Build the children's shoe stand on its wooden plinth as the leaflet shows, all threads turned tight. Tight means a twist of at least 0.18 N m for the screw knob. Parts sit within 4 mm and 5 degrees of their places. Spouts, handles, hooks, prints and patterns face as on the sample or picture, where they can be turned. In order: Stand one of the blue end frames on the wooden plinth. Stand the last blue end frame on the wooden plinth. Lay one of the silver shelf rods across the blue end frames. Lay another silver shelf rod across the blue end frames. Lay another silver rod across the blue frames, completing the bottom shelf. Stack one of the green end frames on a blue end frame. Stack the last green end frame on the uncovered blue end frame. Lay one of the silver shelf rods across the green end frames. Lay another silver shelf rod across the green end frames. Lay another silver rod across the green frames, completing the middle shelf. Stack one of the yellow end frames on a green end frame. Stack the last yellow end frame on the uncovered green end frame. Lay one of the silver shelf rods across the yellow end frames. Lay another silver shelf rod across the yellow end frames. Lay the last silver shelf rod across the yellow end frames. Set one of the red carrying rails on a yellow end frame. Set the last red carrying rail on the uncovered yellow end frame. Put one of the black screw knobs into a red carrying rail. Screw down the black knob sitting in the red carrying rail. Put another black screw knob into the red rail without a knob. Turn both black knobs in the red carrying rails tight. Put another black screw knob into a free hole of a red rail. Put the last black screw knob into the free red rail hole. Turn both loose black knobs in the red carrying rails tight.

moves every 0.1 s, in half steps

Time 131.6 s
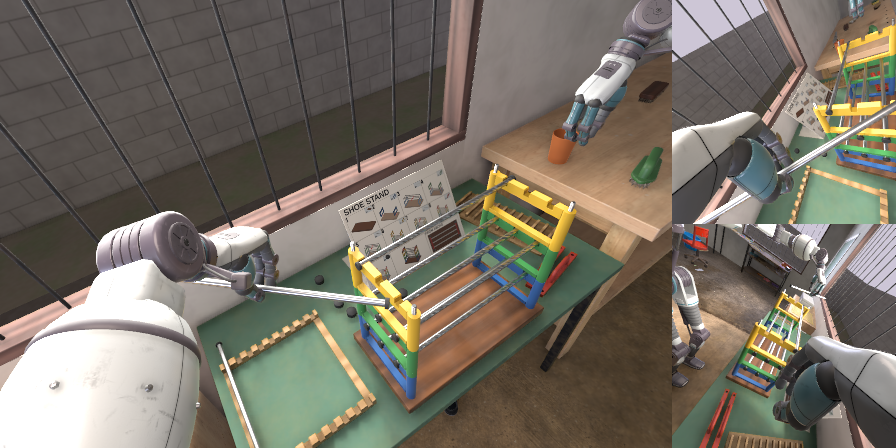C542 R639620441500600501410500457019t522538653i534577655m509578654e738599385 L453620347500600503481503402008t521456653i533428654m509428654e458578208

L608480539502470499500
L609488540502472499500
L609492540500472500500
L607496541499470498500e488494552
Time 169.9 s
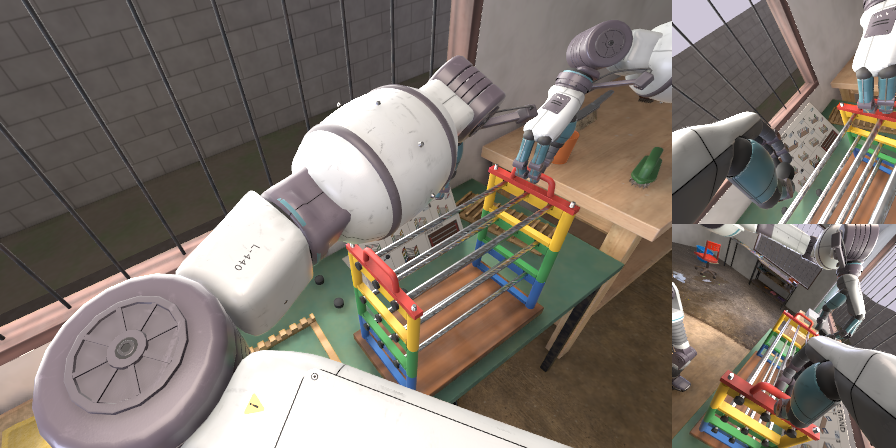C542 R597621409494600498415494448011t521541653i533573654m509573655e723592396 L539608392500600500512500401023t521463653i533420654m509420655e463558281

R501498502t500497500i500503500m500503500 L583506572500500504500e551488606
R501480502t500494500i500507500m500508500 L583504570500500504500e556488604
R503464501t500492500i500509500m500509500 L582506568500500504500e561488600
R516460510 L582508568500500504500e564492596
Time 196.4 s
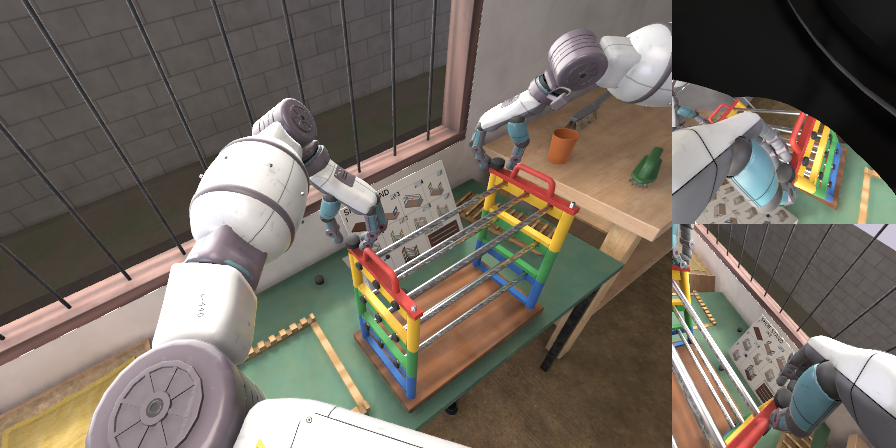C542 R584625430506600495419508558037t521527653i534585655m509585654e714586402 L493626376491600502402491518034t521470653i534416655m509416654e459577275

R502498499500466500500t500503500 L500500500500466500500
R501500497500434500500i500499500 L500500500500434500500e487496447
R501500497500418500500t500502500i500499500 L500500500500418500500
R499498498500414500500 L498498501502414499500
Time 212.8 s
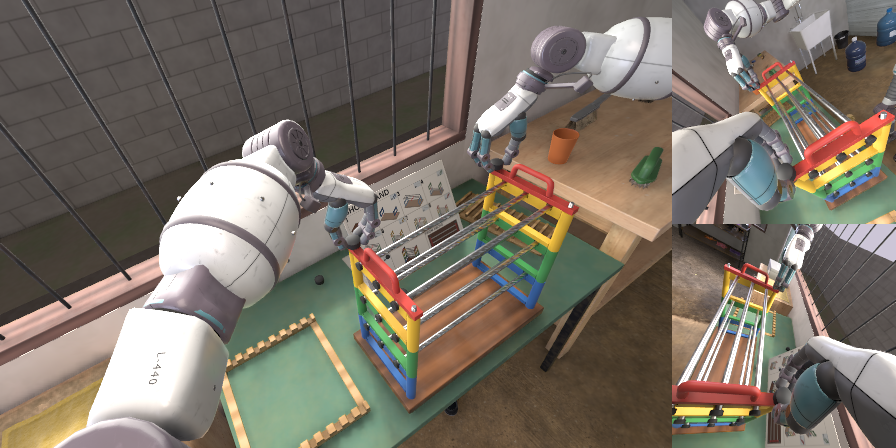C542 R584626430510600500401510497023t522534653i533578654m509577655e710587403 L493626376492600498411492456023t521465653i534421655m509422654e456572259

R500500500501586502500t500506499i500498500m500497499 L499502498498586501500t501494499i499503499m500502499
R500500500501584502500t501500500i500499500m500499500 L499502498498584501500t501500500i500499500m500500501e518500578
R500500500501568502500t500499500i500501500m500501500 L500502500496566502500t500501500m500499500
R500500500501540502500 L500500500497538503500i500499500m500499500
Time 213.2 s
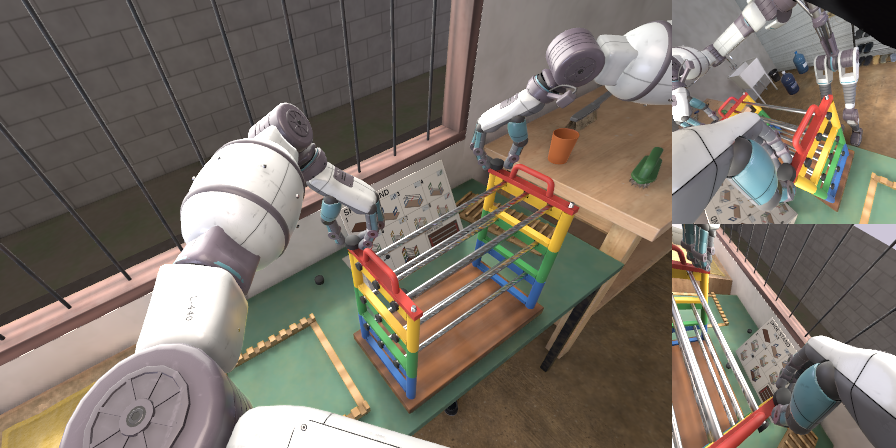C542 R584626430507600495415509551025t521532653i533578654m509577655e714585402 L493626376492600502401492511026t521467653i534420655m509421655e459573273

R502500499502516499500t500500499i500502500m500501500 L499502498499516503500i500499500m500499500
R501500497502504499500t500499500i500502500m500501500 L499500498t500501500m500498500
R499500498t501496500i500504500m500504500 Lt500503500i500497500m500496500
Rm500505499 Lt500503500m500495500
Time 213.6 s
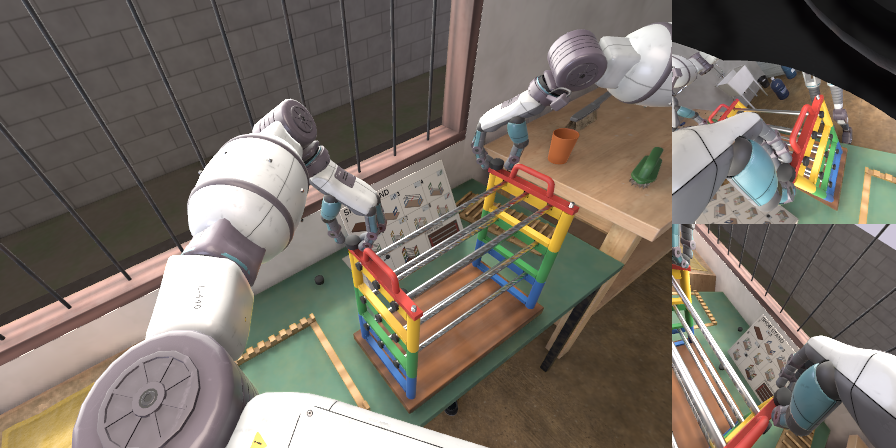C542 R584626430507600495418508557029t521530653i533581654m509580655e714585402 L493626376491600502402491518029t521468653i534418655m509419654e459573274

Rt500499500 Lt500502500m500497500
Rt500502500i500502500m500504500 Lt500499500i500498500m500498500
R500500500500482500500 L500500500500482500500
R499500498500450500500e504498498 L500500500500450500500t501499500m500499500
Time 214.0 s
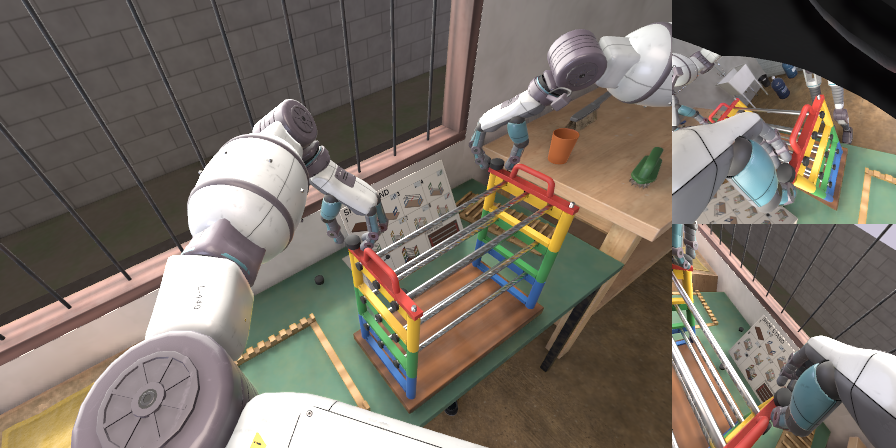C542 R584626430507600495416509553034t522530653i533584654m509585654e714585402 L493626376491600502401491514034t521469653i534415655m509415654e459573274

R501500497500424500500 L498500501500424500500
R501498497500416500500 L500498500500414500500e483490429
R499500498498414501500 L500500500502412499500
R500500500498410501500 L499500503502410499500
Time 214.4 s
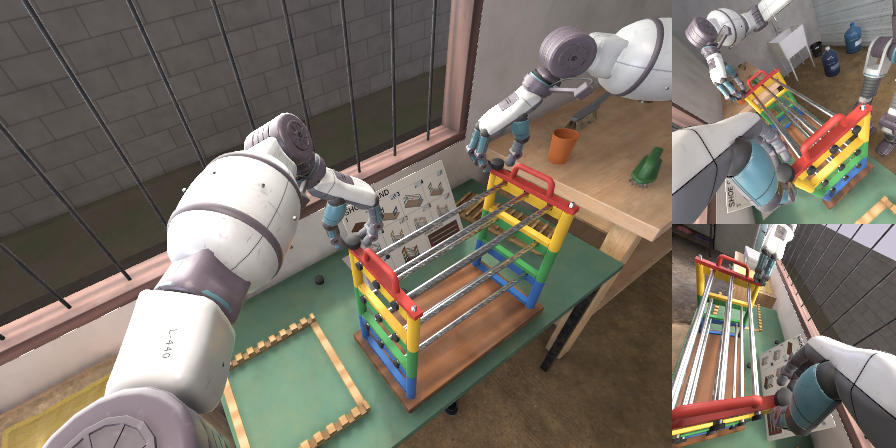C542 R585626430508600501400508500034t522531653i533585654m509586654e712587403 L493626376491599496410490458034t521469653i534415655m509415655e456572261

R500500500498406501500e445510519 L499498503504408498500e492482429
R500500500499410498500 L499498503504410498500
R499498498499416498500 L498498501504416498500
R501502497499418498500 L499502498502420499500e498478461
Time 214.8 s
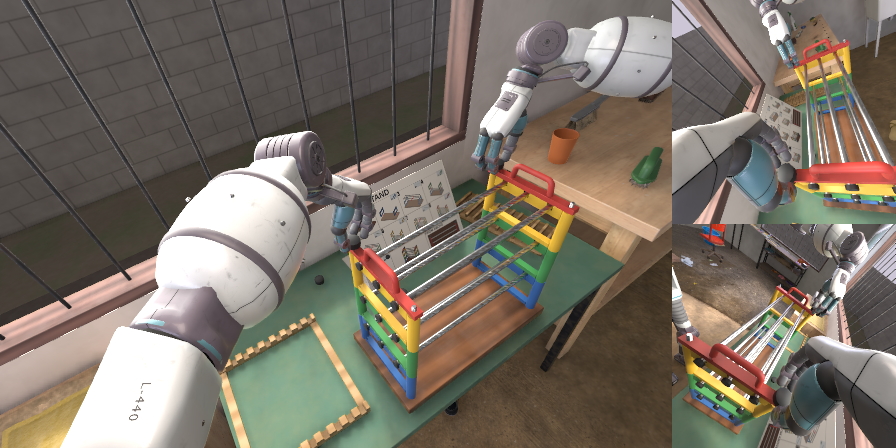C542 R585625430506600506420508440034t522531653i533585654m509586654e700589406 L493626376496600492453491412034t521469653i534415655m509415655e455568249

R500500500499420498500 L498500501503420501500
R501498502499424498500t499502500i500499500m500499500e431494518 L499496503503424501500i500502500m500501500
R500500500498446496500t499505500i500496500m500495500 L501500502503446501500t500496500i500505500m500505500
R500500500501472497500t500505500 L500498500503472501500i500505500
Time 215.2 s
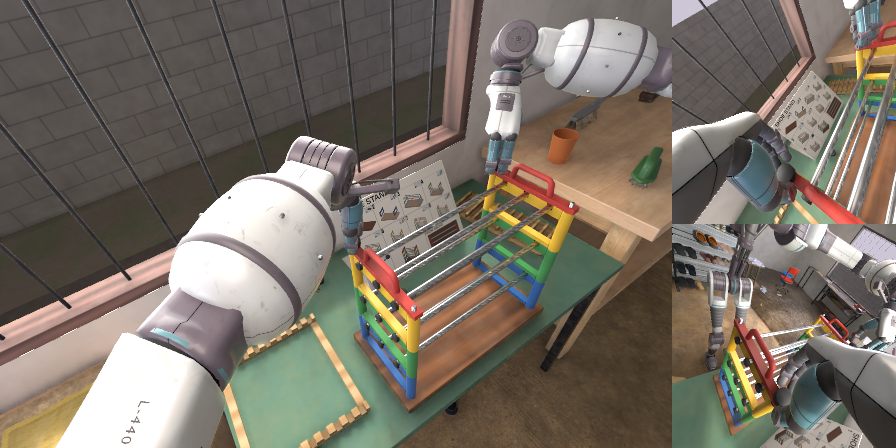C542 R585625430502600508459508409031t521532653i533583654m509584655e688589410 L492626377500600491501491400031t521468653i534417655m509417655e455565246

Rt500500499i500496500m500495500 Lt500501500i500506500m500505500
Rt500498500i500496500m500495500 L502500499500500500500i500501500m500505500
R500502500499504498500i500495500m501500500 L502502499500504500500m500505500
R498502501499510498500i500495500 L500502500500510500500t500499500i499503499m500501499
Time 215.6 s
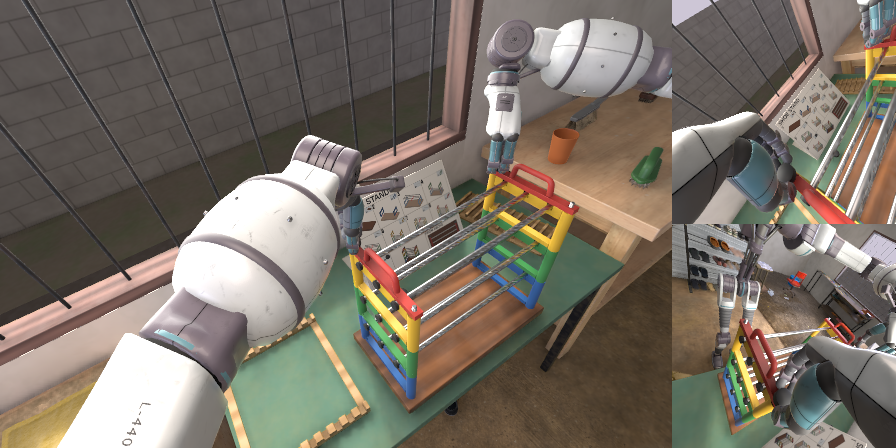C542 R585625430503600508462509408027t521531653i533578655m509579655e687589410 L493625376500600492504492400028t521469653i534420655m509422655e455565246

R498502501500532500500t500503500i500500499m500498500 L500502500500532500500t501494499i499505499m500502498
R498502501500558500500t500508499i500499499m500495499 L502502499500558500500t501489498i499507498m500504498
R501502502500574500500t501512498i499496499m499493498e563496484 L502500499500574500500e501510511
R501500502501578502500t501512497i499494499 L502500499500578500500t501490498m500505499
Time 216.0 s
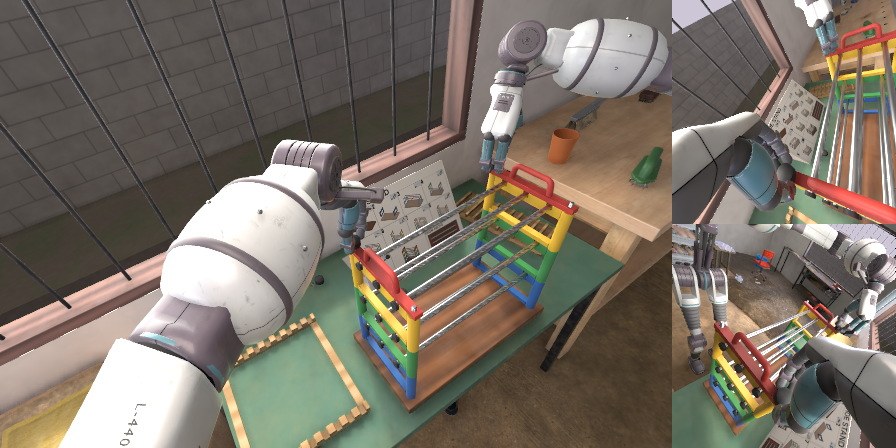C542 R585626430507600507433509427024t521534653i534578654m509578655e695589408 L492626376497600492469492405024t521466653i534422654m509423654e454567247

R501500502501582502500t501512497i499493499m500493498 L502500499500580500500i499506499
R500502500499586503500i499493498 L502502499498584501500t501490498
R498500501501588502500e565486479 L502502499498588501500e505514559
R501500502501588502500t502512497 L502502499497588499500
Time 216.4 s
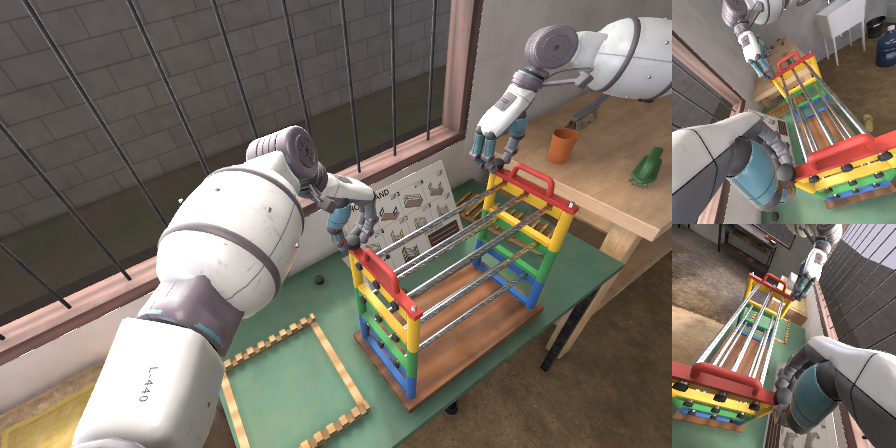C542 R585626430509600502403510478023t521533653i534576654m509577655e708587404 L493626376493600496421491440024t521467653i534422655m509423654e455570255

R501500502501588502500 L501500497498588501500
R501500502502586504500t501508498i499497499m500497498 L501502497498586501500t501494499i500504499m500502499e515506572
R500500500503586501500t500501500i500499500m500499500 L499502498498584501500t500499500i500501500m500501500
R502498499503574501500t500499500i500501500m500501500 L499500498498572501500t500501500i500499500m500499500
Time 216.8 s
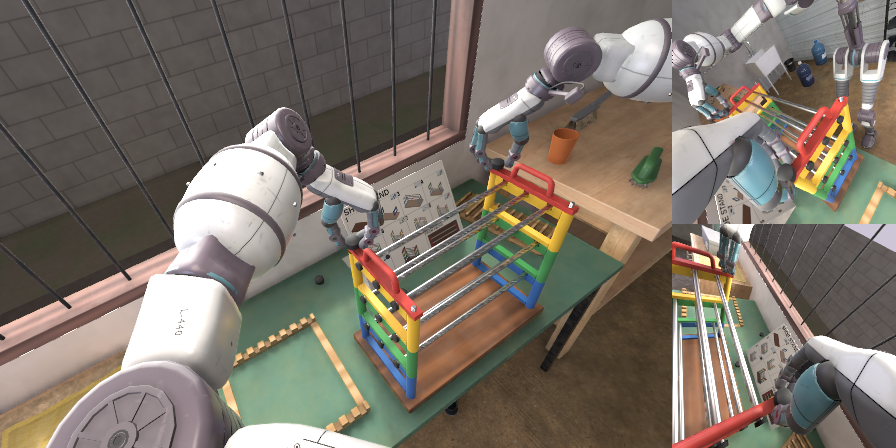C542 R585626430508600496408509539024t521533653i534577654m510578655e714585402 L493626376492600501400492497025t521468653i534422655m509423654e458572269

R500500500503546501500 L499502498499544503500
Ri500501500m500501500 L497502499497518503500i500499500m500498500
R499500498500500500500t500499500i500502500m500501500 L497500499497502503500t500501500i500498500
R499500498500484500500t501496500i500505500m500504500 L500500500498484501500t500504500i500495500m500495500e496492491
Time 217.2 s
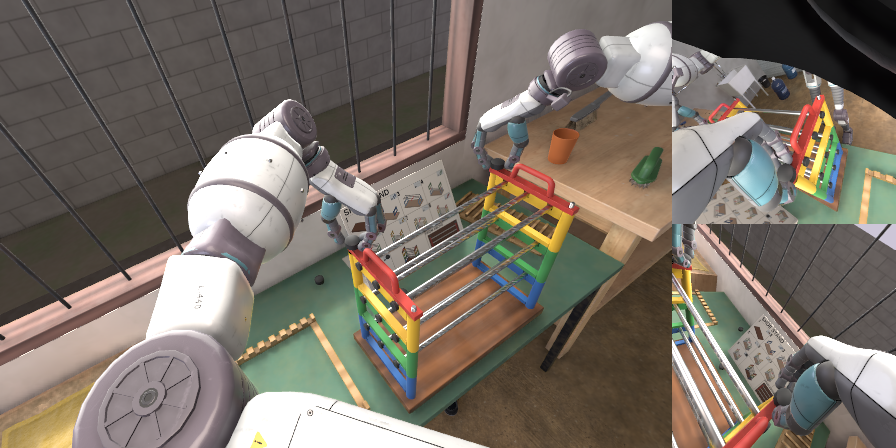C542 R585626430507600495418509556027t520531653i534578654m510579655e714584402 L493626376492600502402491517028t521469653i534420655m509421654e459573275

R500500500500456500500i500507500m500508500e504496498 L500500500500456500500
R501500497500432500500t501499500 L498500501500432500500t500502500m500496500
R499494498500420500500t500501500m500503500 L498496501501420502500t500499500i500498500m500497500
R498502496498416501500t500503500 L500502500502414499500t500498500e485494428
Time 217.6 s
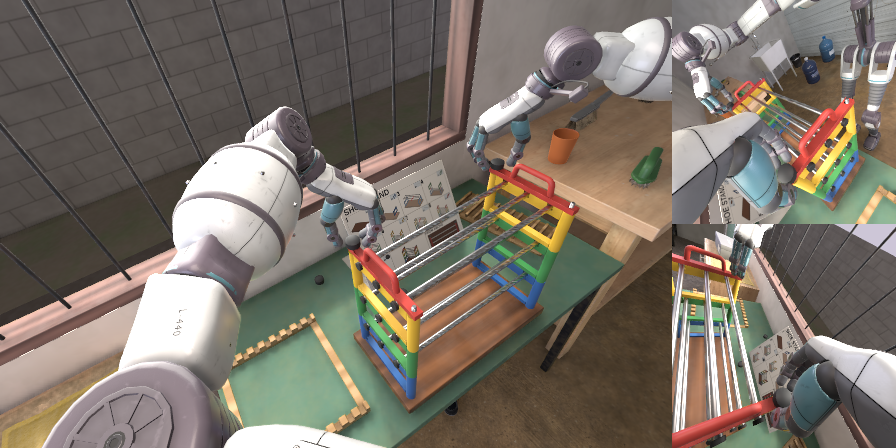C542 R585625430509600499402509518037t521529653i534585654m510587655e713585402 L493626376491600497403490476036t521472653i534416655m509416654e457571265

R500502500498412501500 L498502501502410499500t500498500
R500500500500408500500 L497498503502408499500t500498500
R499500498499408498500 L499498503503410501500e492480435
R499500498499414498500 L498498501504414500500
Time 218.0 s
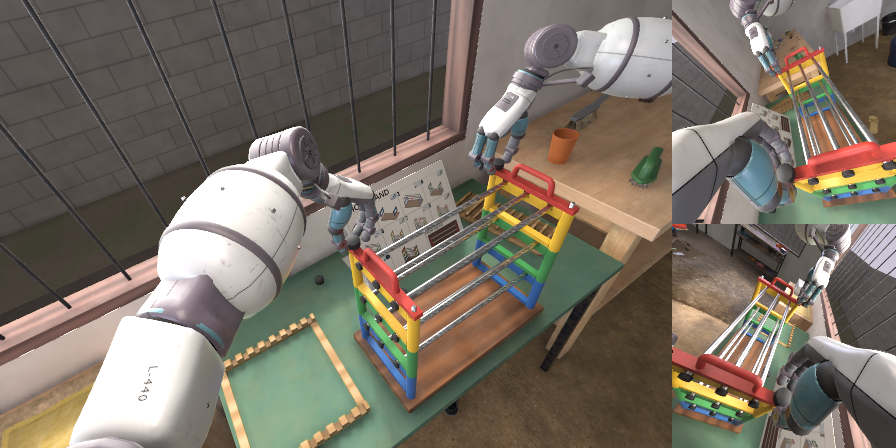C542 R585626430507600505411508455035t521531653i534585654m510586655e704588405 L493626376494599492438490423034t521469653i534415655m509415654e455568252

R499498498499418498500 L497498499504418500500
R501498497499420498500 L499500498502420499500e500478471
R500498500498422496500t500501500m499498500 L500498500503422501500i500502500
R501498502498440496500t500504500i500496500m499495500 L499496503503442501500t500496500i500505500m500504500
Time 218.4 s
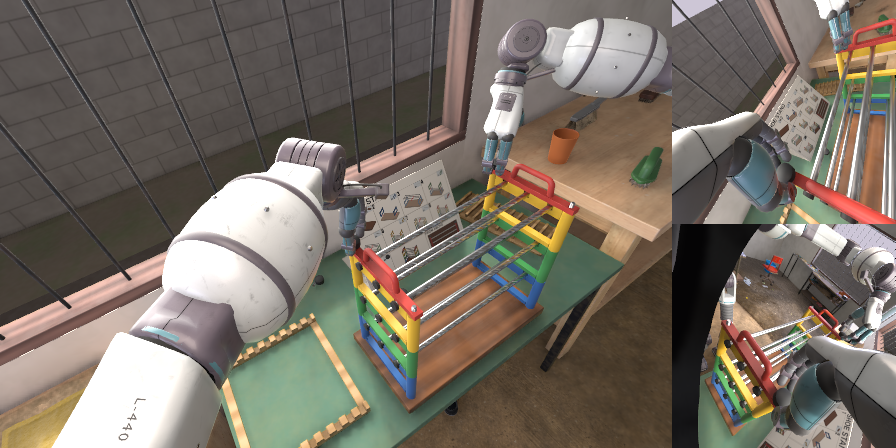C542 R585625430503600508450508414034t521531653i534585654m509586655e691590409 L492626376499600491490491401034t521469653i534415655m509415654e455564246

R500502500499466498500t500505500i500495500m500494500 L501500502503468501500t500495500i500506500
Rt500500499i500495500m500494500 Li500506500m500505500
Rt500498500i500495500m500494500 L502500499t500501500i500506500m500505500
R500502500501504497500i500495500m500499499 L500500500500502500500i500501499m500505500
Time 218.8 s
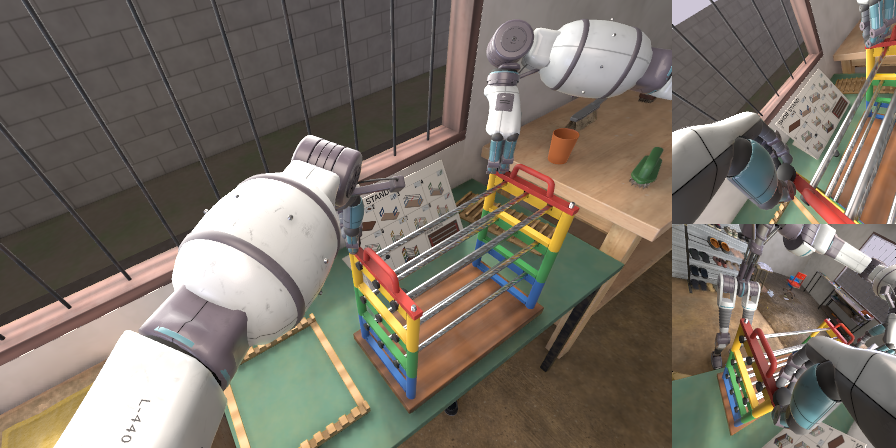C542 R585625430502600508463508407027t522532653i534580655m509579655e687590410 L493626376500600492504492400026t521467653i534421656m509420654e455564246

R500502500501508497500i500495500 L500502500500506500500t500498500i499503499m500499500
R500502500500528500500t500501500i500499500m500499499 L500502500500528500500t501492499i499504499m500500499
R498502501500552500500t500507499i499499499m500496499 L502502499500554500500t501489498i499506499m500502499
R501502502500570500500t501511498i499497499m500494499e560498488 L502502499500570500500t501489498i499507499m500503499e500510509
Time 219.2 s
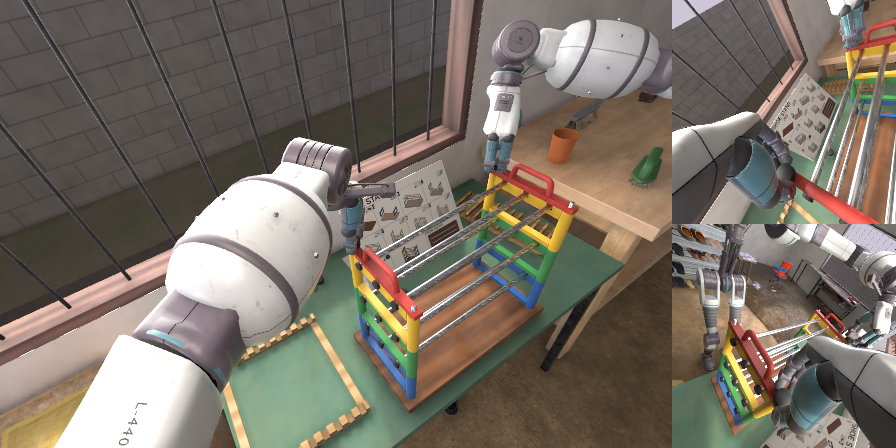C542 R585626430505600508446509417025t521531653i534577655m509578654e691591409 L493626376498600492485492402025t521466653i534421655m509421654e455565246

R499502503500578500500t502513497i499495498m500494498 L503502501500578500500t501489497i499508498m500504499
R501500502499582503500 L501500502500580500500t501488497m500505498
R499500503501586502500t501512497i499495498m499493498e571492478 L500502500499584498500
R501500502501588502500i499495499 L499500498497588499500
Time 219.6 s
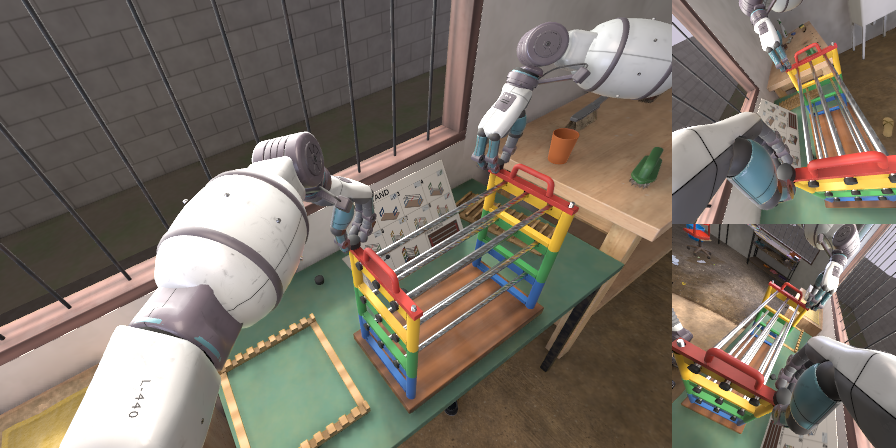C542 R585626430509600503409510460023t522533653i534577654m509577654e704589405 L493626376494600494434492426023t521465653i534422655m509422654e455569252

R500500500502588504500 L502500499498588501500e508512567
R501500502502588504500 L502502499498586501500
R501500502501588502500t501508498i499496499m500496498 L502500499498586501500t501492498i499505498m500503499e514504575
R501500502501586502500t500502500i500499500m500499500 L500500500498586501500t500498500i500501500m500501500
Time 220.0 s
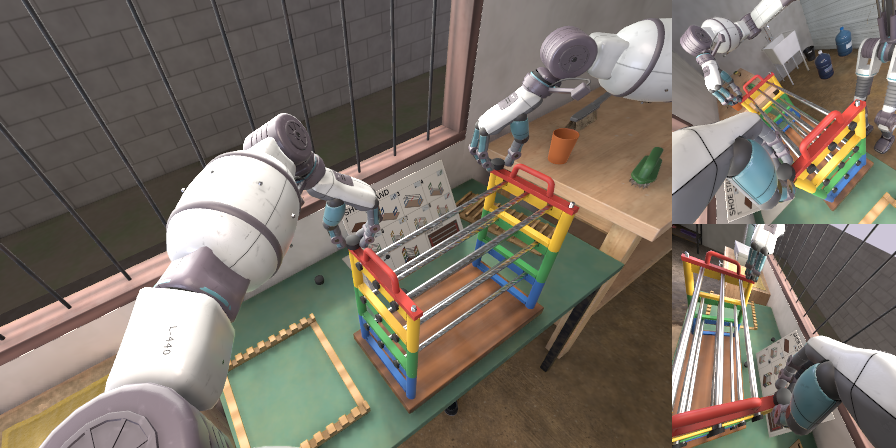C542 R585626430509600498403509522023t521533653i534576654m508577654e713587402 L493626376491600500403491479024t521466653i534422655m509422654e457571265

R500500500501576502500t500499500i500501500m500501500e509486496 L499500498498578501500t501500500i500499500m500499500
R500500500501550502500 L499500498496550502500t500501500
R500500500503524501500i500501500m500501500 L500500500496522502500i500499500m500499500
R502502499502504499500t501500500i500502500m500501500 L500502500498502501500t500501500i500499500m500499500
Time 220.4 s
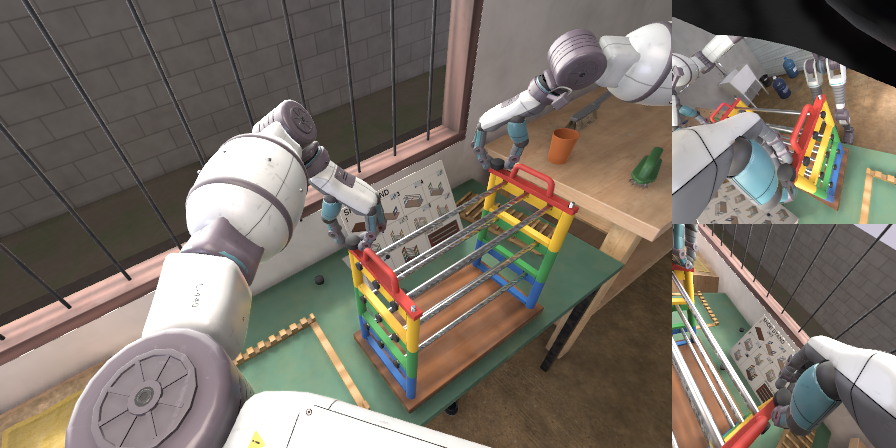C542 R585626430506600495418508556026t521531653i534577654m508578655e714585402 L493626376492600502402491517027t521468653i534420655m509421654e459572274

R501500497500488500500t501497500i500504500m500504500 L499500498498488501500t500503500i500497500m500496500
R499500498500462500500t501496500i500505500m500504500 L497500499498462501500t500504500i500494500m500495500e490494469
R499500498500438500500t500498500i500503500 L498500501500438500500
R500500500500422500500t500501500i500504500m500504500 L498500501501422502500t500500499i499497499
